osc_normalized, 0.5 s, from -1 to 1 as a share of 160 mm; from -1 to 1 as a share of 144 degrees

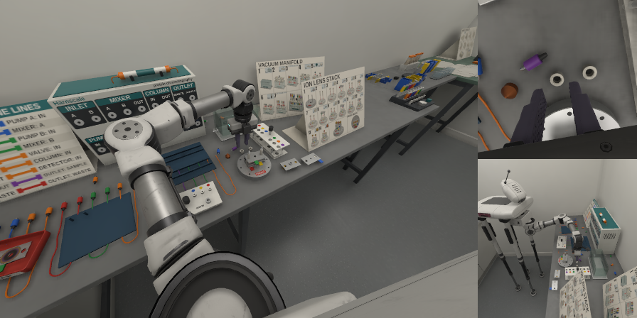R 763 -176 57, 0 0 -100, 15 -99 0, 28. Base. Camera 248 -21 506, 67 -18 -71, -26 -96 0

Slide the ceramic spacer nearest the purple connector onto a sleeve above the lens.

[0.001, -0.003, -0.066, 0.000, 0.000, 0.000, 0.49, 0.000, 0.000, 0.000]
